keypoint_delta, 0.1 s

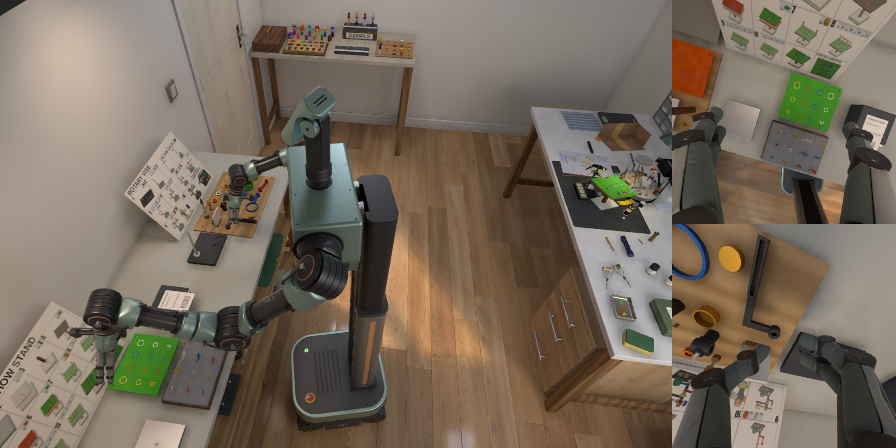R -449 1288 1176, -28 96 -6, 26 2 -97, 33, tips 0 -26 146, 12 25 146, -12 24 146. L -610 1060 466, -29 96 -4, -13 0 99, 126, tips 0 75 145, 12 -74 147, -12 -74 147. Base. Camera 1384, 0 75 66, 100 0 0

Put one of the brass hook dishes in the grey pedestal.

R500500500501500496498500505t500500500i500500500m500501500 L500500500 B466450519
